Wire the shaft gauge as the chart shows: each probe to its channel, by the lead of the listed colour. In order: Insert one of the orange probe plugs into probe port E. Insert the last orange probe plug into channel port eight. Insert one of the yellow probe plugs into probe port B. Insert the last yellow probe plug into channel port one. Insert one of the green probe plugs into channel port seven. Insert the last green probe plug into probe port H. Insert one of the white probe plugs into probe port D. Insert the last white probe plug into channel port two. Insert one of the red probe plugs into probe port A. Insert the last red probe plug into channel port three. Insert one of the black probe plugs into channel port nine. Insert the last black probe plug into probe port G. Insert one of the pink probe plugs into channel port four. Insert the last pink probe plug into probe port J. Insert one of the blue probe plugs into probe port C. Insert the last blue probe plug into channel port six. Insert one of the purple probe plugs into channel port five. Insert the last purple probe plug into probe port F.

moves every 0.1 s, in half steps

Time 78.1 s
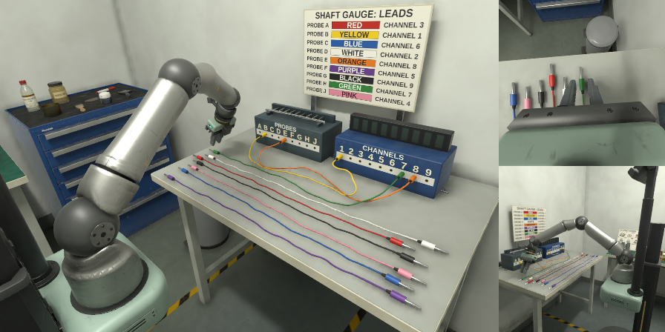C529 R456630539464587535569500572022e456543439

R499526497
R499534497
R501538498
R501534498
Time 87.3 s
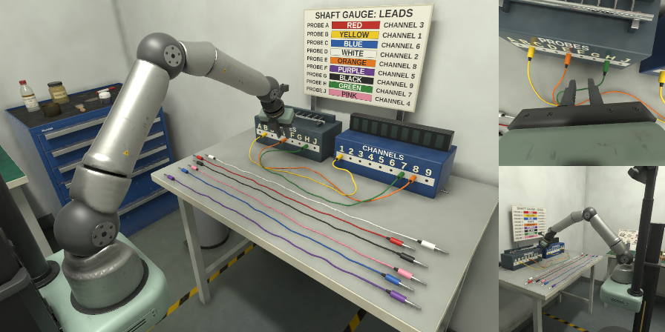C529 R522615511523586545590500456022e451527426

R437502515500464500500
R437502515499464502500
R436504517499466502500
R436502517500466500500e498494492
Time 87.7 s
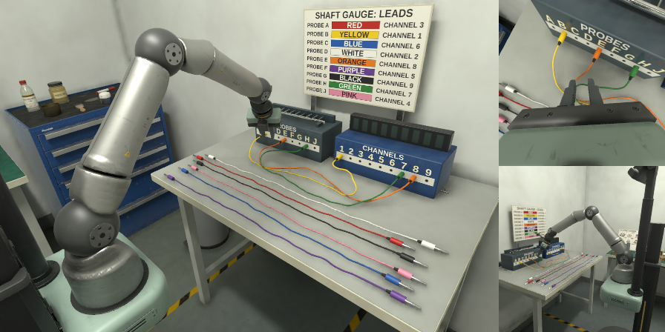C529 R507616515510586549598500481022e452525422

R436500517500464500500e498496495
R437502515500464500500
R437504515499466502500
R437502515499466502500
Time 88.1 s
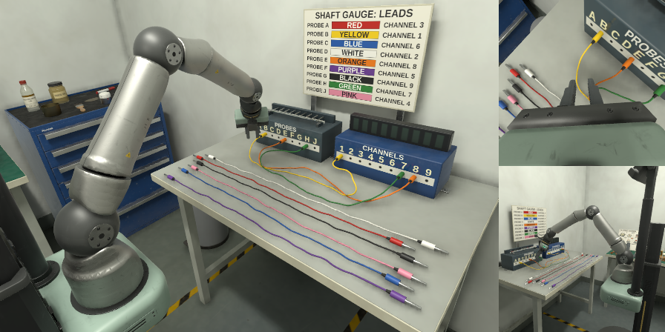C529 R493616518496587550600500508022e451524421

R437502515500464500500
R437502515500464500500
R437504515499466502500
R437504515500466500500
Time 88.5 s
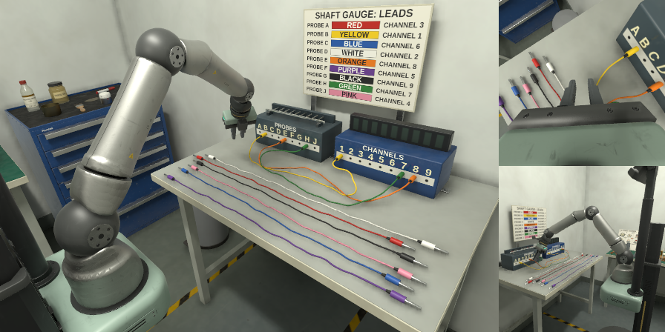C529 R479617521483587547594500534022e452525422

R437502515500464500500
R436500517500464500500
R437502518500466500500
R437504515499466502500
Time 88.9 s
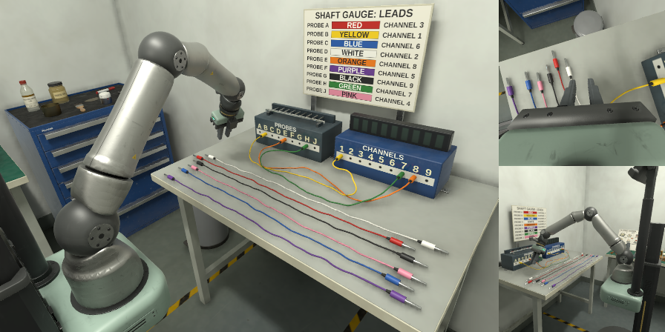C529 R467617524473587542583499556022e452527424

R437512515499468502500
R437528515500472500500
R452540512500482500500
R474544506502492501500
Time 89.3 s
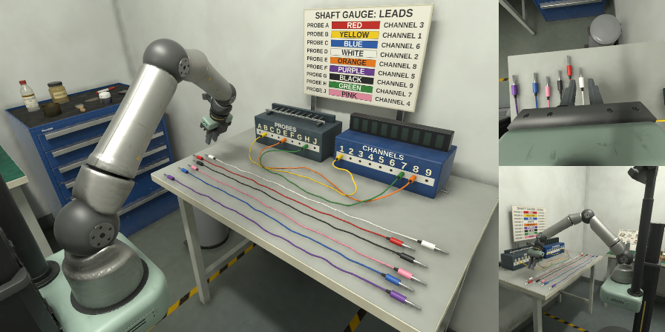C529 R453624528464587535570500572022e452531429

R489538503502496501500
R497526501
R500514500
hold
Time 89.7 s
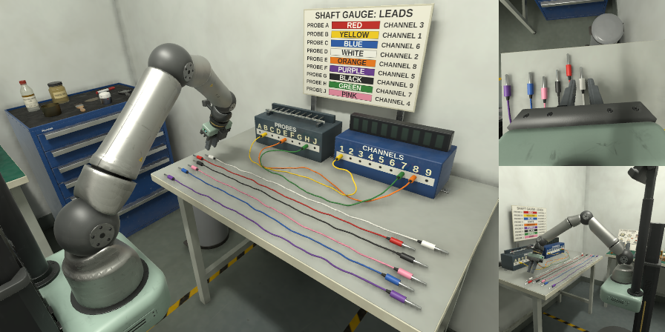C529 R453629528464586535569500572022e454534431

hold
R500500500
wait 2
R500508500
R500516500
R500528500
R500536500e499512513
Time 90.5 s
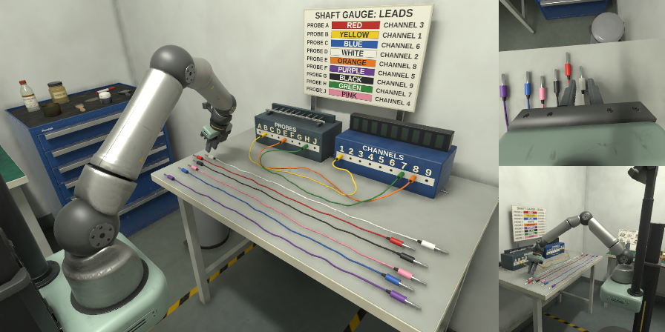C529 R453631528464586535569500572022e455535432

R500538500e501514514
R498532499e506514510
R501524498e506512506
R500516500e504508505
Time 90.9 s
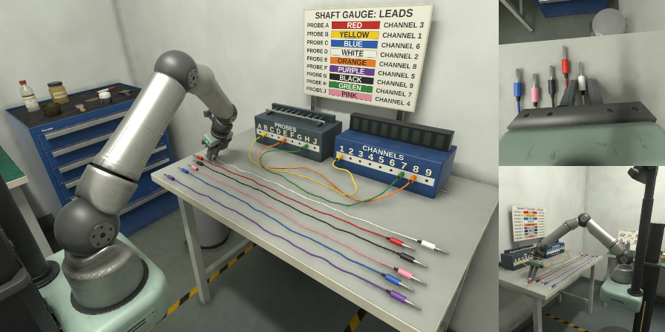C529 R453640528464586535569500572022e456538435

Re501504503
hold
hold
R500500500500500500478
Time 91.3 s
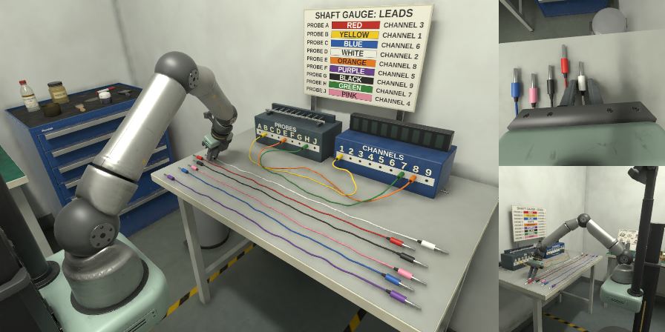C529 R453640528464586535569500572022e456539435

hold
R500500500
hold
R500498500
R500490500
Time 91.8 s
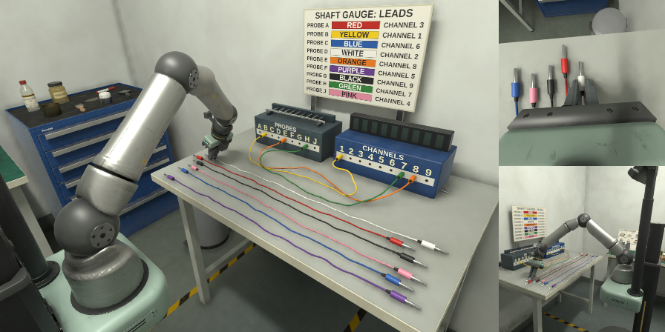C529 R453640528464586535569500572012e456538435

R500480500500502500500
R500464500500508500500
R500450500500514500500
R504450497500522500500
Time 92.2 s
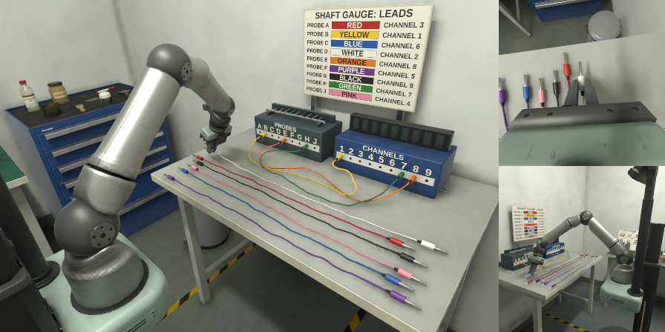C529 R453631528467586538575500567012e453534432

R508458498500530500500
R514464496500534500500
R516466493500536500500
R524472490498536499500
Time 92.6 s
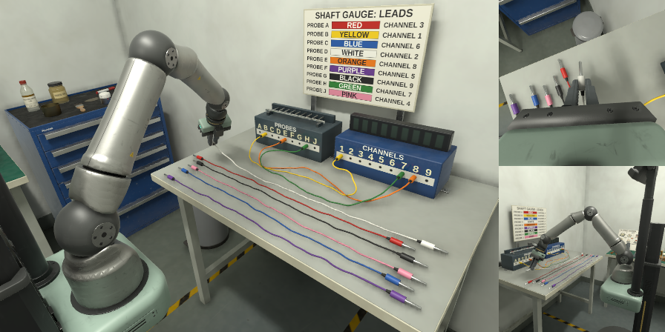C529 R456623526478586545589500545012e447526427

R528478491498536499500
R531486490500534500500
R533490486500534500500
R535494487500536500500
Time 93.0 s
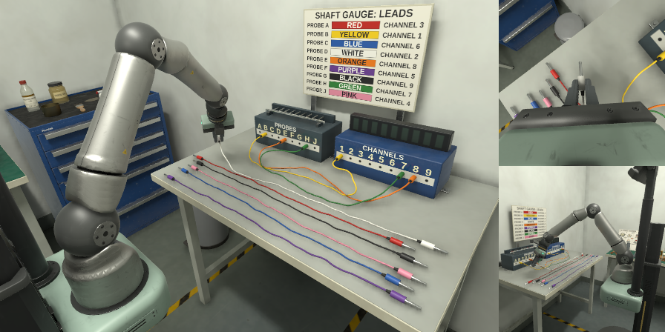C529 R463620524490587549598500519012e442522424

R535500487500536500500
R535502487500536500500
R536504486500536500500
R537502487500534500500
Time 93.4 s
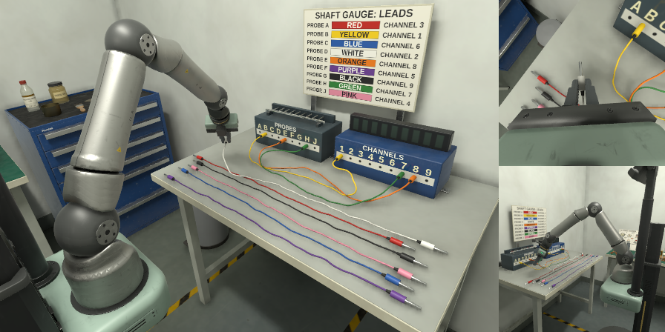C529 R471621521504587550600501492012e437520423

R536502486498534499500
R535504487498536499500
R535504487501536498500
R536504486501536498500
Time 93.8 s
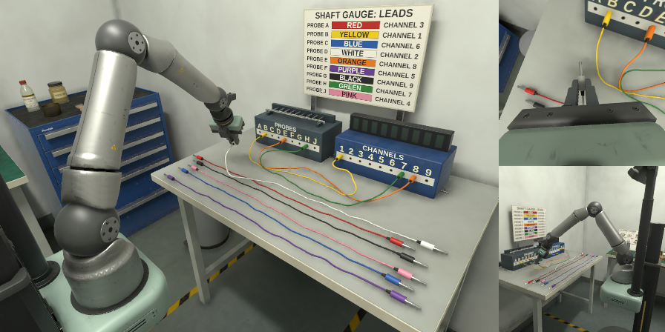C529 R479622518517586547594500465012e431520426

R535504487500534500500
R535504487500534500500
R536504486498536499500
R533502486498532499500
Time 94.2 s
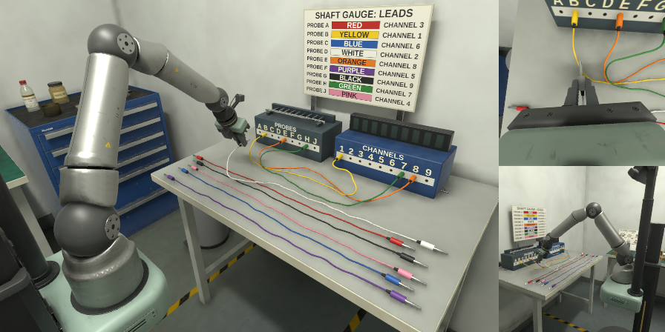C529 R486622515529587540581500442012e424522430

R534502489500528500500
R539504488500522500500
R537506491500514500500
R530506496500508500500
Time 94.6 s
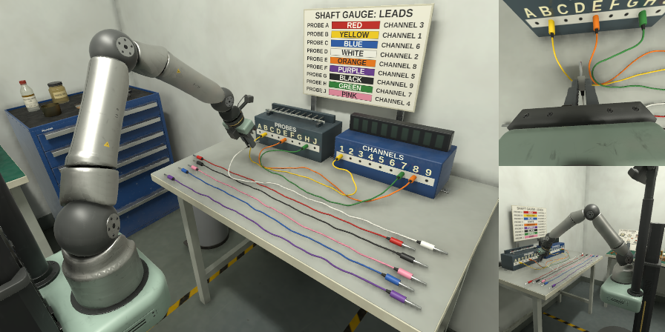C529 R494623513534587536572500431012e423524434

R519504504
hold
hold
R500500500
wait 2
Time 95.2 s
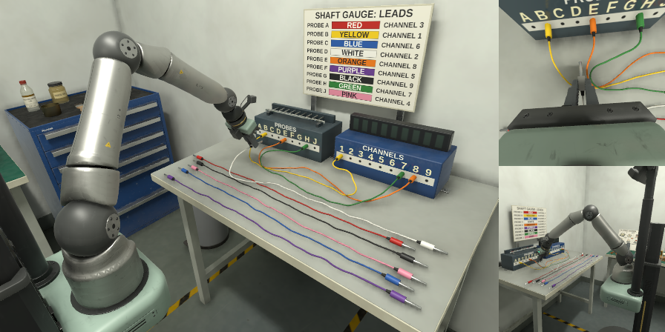C529 R496624513535587536572500430012e424525435

hold
R508500507
R516500516
R527502529
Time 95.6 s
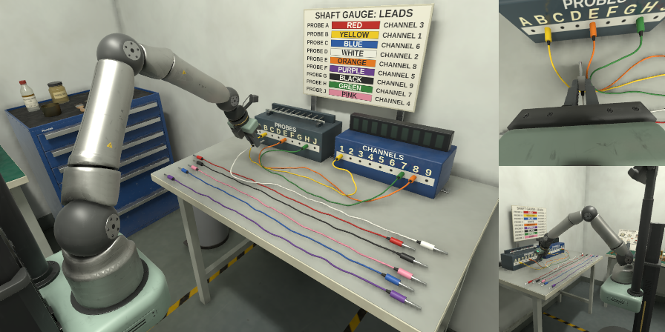C529 R499624516535587536571500430012e425527436

R537500539
R543502542
R543504542e524540534
R535512536
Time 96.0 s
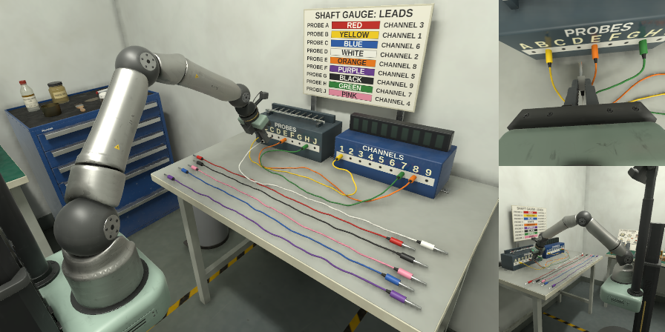C529 R508624525535587535572500430012e431535443

R524520527
R518520517
R514516515
R514510515
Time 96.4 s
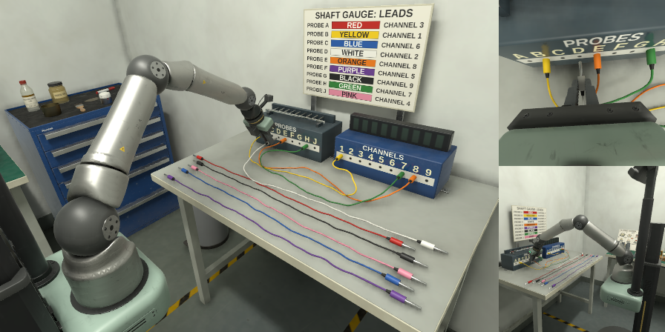C529 R511628529535587536572500430012e434541447

R516502516
R518500517
R518500517
R518502517
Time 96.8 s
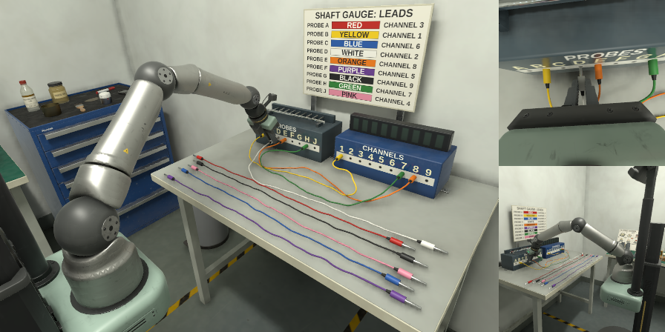C529 R515629533534587535572500430012e437545449

R518498517501500498500
R519500520
R518500517
R518500517
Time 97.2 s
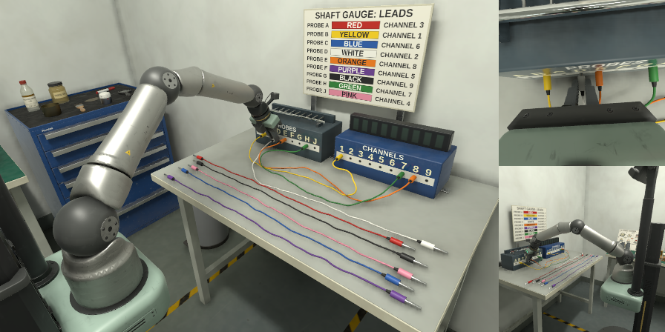C529 R517629535534587535572500430012e440549451

R516500516
R514500515
R512500511
R508500509
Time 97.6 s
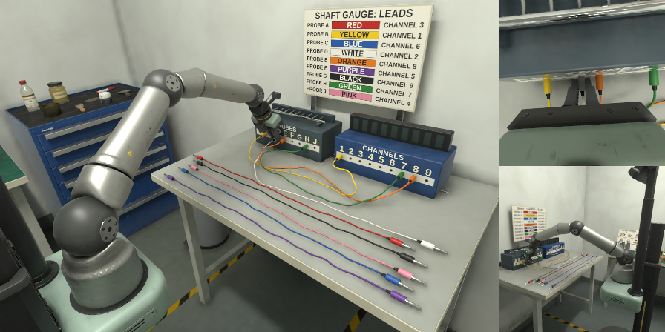C529 R518629536534588534572500430012e441551451

R504500505
R502500501
R497500496
hold
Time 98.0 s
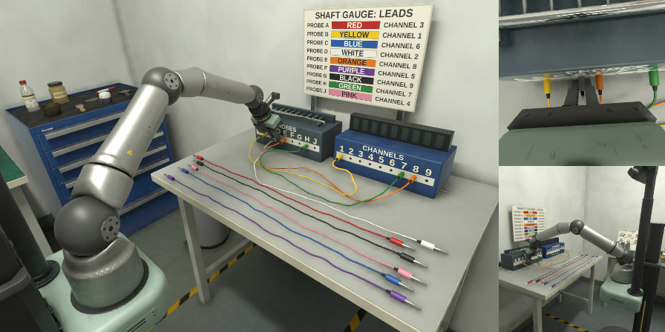C529 R518629536535586536572500430012e440549451

hold
R497500496500500500510
hold
hold
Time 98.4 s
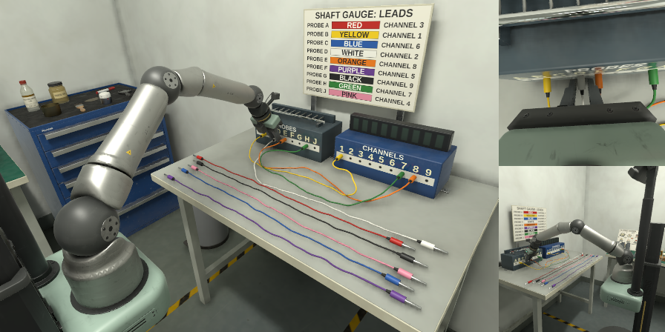C529 R518629535535586536572500430022e440548450

hold
R500498500
R497490498
R494480494
R488462484
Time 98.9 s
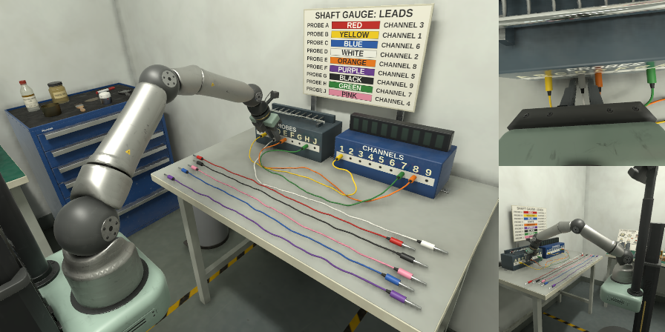C529 R517627535535586536572500430022e439547450

R488446473499502502500
R503446449499508502500
R525460427500514500500
R540480412500520500500
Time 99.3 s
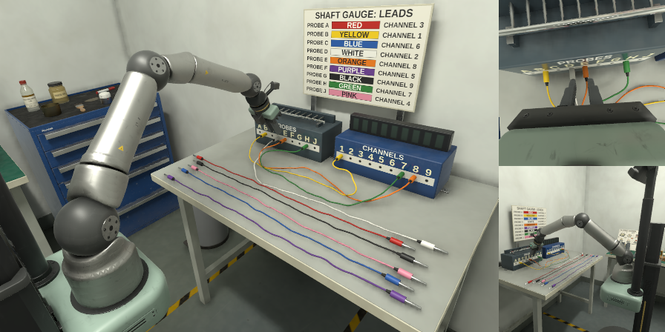C529 R518616524537587534568500426022e436536443

R552494408500526500500
R556502408498530499500
R557502406498532499500e498494492
R555502407500534500500e501496494
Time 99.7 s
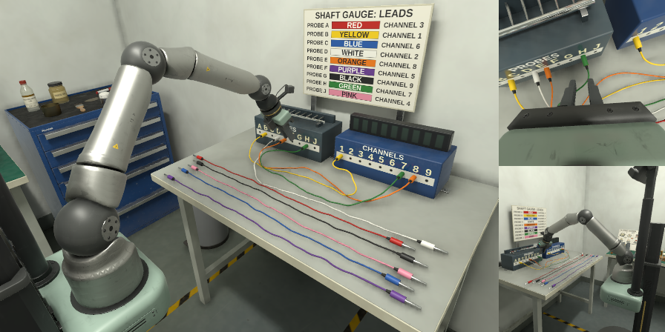C529 R530615504544586525550500413022e436532439

R556502405500534500500e507496495
R557502406500532500500e511498497
R557504406499532502500
R557502406499534502500
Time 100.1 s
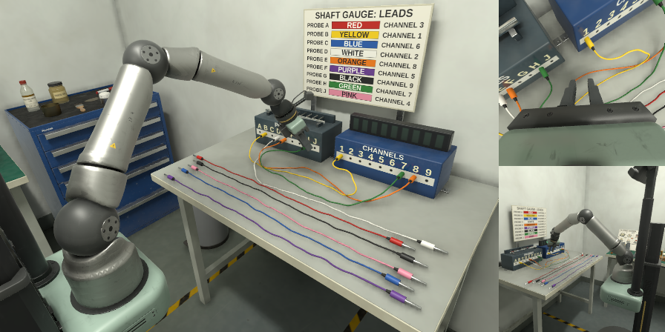C529 R541616485548587515530501405022e439532438

R555502407498534499500
R555502407498532499500
R555502407500532500500
R557502406500532500500
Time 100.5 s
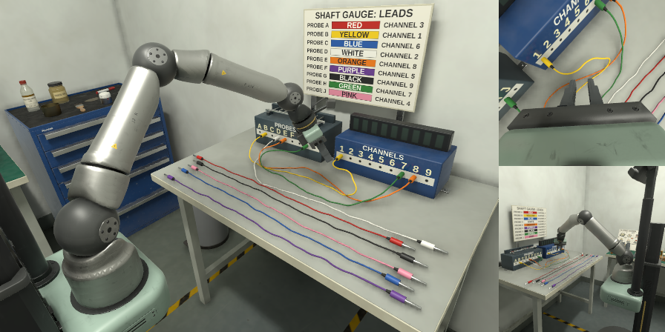C529 R555616462550587501502500400022e444533437

R555502410498532499500
R554502409500532500500
R555502407500532500500
R557502406500532500500
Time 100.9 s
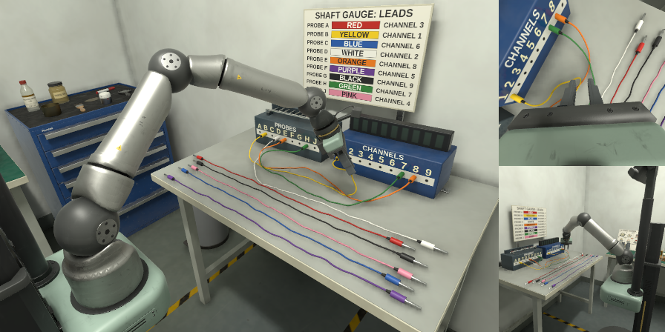C529 R567617441548587489477500403022e453538436

R555504407500534500500e549536498
R555502407500534500500
R555500410498532499500
R555500407498532499500
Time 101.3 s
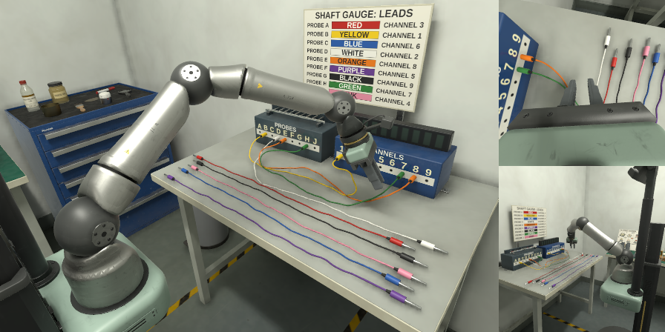C529 R578617423544587478456500410022e465546434

R554502409500530500500
R555502410501528498500
R553506410501524498500
R546518423500516500500
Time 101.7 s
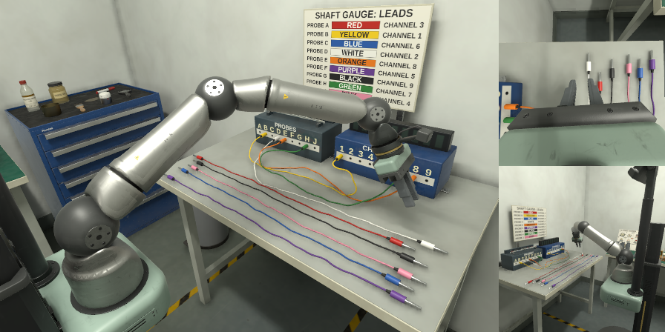C529 R591618401538587468435500424022e479554426

R538530436500510500500
R524542461498506499500
R511544481
R503534495
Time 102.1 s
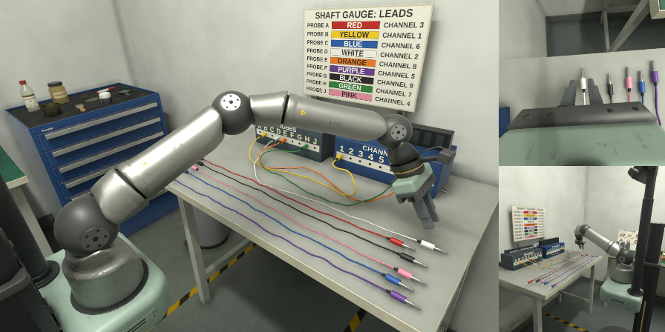C529 R597625391536587465431500427022e487560421

R501522498
R500510500
hold
hold
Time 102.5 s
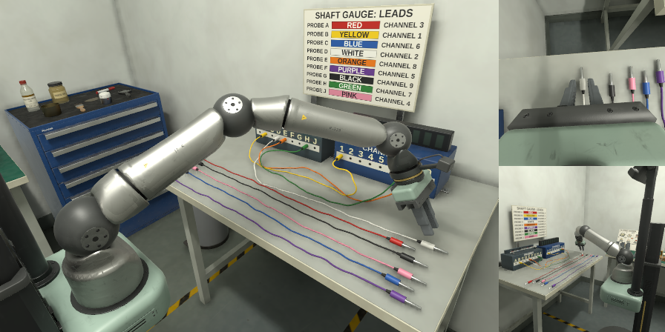C529 R597629391536586465431500427022e487561421

hold
hold
R500506500
R500516500
R500528500e503518506
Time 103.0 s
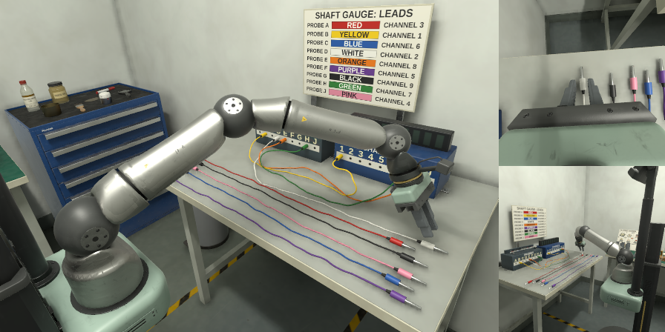C529 R597631391537586465431500427022e487562421

R500536500e505522507
R500538500
R500534500
R500526500
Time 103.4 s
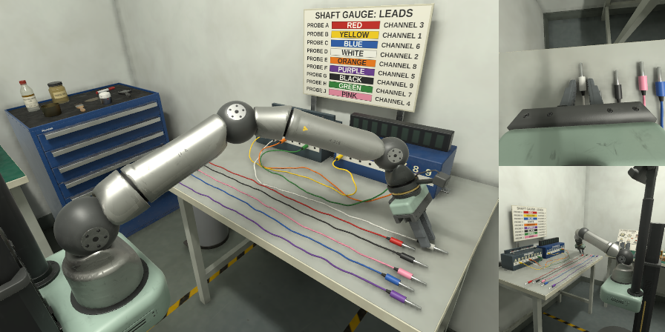C529 R597639391536586465431500427022e488566423

R500514500
R498506499
hold
hold
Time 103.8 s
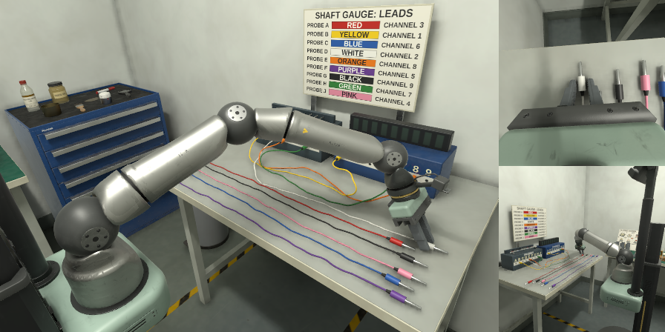C529 R597640391537586465431500427022e488567423

R502500501502500501478
hold
R500500500500500500500
hold
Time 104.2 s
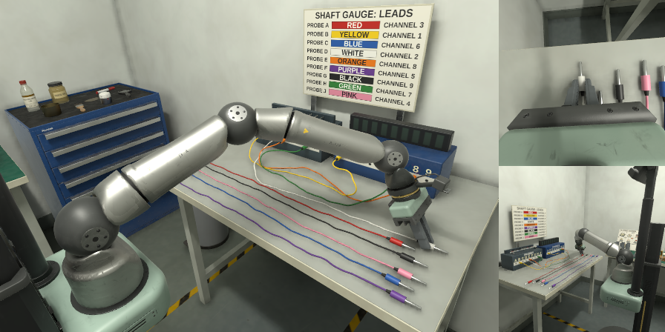C529 R597640391536587466431500427012e489567422

R500498500
R500490500
R500478500
R499456502500496500500
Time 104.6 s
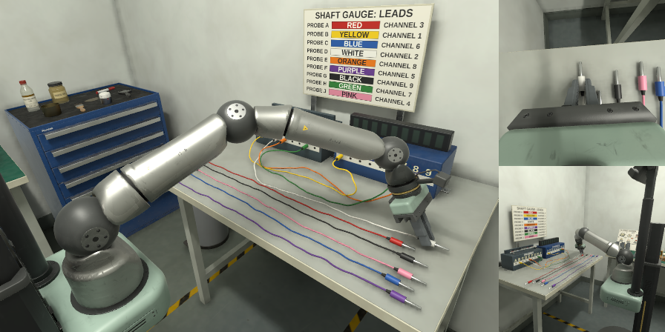C529 R597637391536587466432500427012e488566422

R498440503500490500500
R490432513500480500500
R484436525500470500500
R473450535500466500500
